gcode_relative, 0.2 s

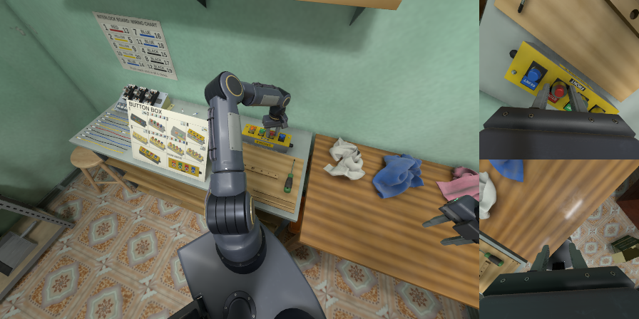R 523 -117 1036, 0 0 -100, -8 -100 0, 39. L 471 520 858, 0 0 -100, -94 33 0, 38. Base. Head 60 55. Camera 9 64 1532, 29 49 -82, 86 -50 0

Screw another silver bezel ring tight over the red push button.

T2 G91 G1 X0.0 Y0.0 Z0.0 A0.0 B0.0 C2.2 S0.0
